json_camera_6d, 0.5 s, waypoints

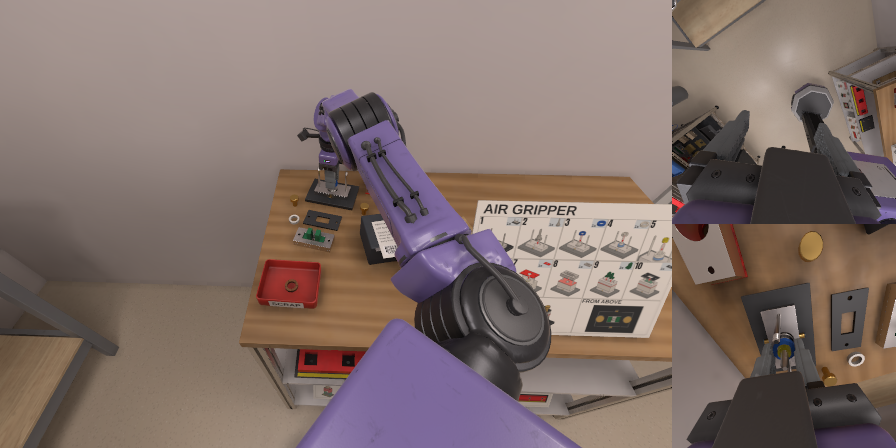R -11 -131 911, 0 65 76, -26 73 -63, 30. L -544 242 5, 0 65 76, 64 -58 50, 94. Base. Head -50 49. Camera 670, 0 -65 -76
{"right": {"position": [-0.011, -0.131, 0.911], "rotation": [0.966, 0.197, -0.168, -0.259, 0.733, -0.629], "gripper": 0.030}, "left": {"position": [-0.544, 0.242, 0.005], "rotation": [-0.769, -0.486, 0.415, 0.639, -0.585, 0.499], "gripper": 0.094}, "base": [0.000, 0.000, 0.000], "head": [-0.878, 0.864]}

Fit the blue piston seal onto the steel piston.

{"right": {"position": [-0.011, -0.121, 0.922], "rotation": [0.966, 0.198, -0.167, -0.259, 0.735, -0.627], "gripper": 0.020}, "left": {"position": [-0.544, 0.242, 0.005], "rotation": [-0.769, -0.486, 0.414, 0.639, -0.585, 0.499], "gripper": 0.094}, "base": [0.000, 0.000, 0.000], "head": [-0.875, 0.864]}
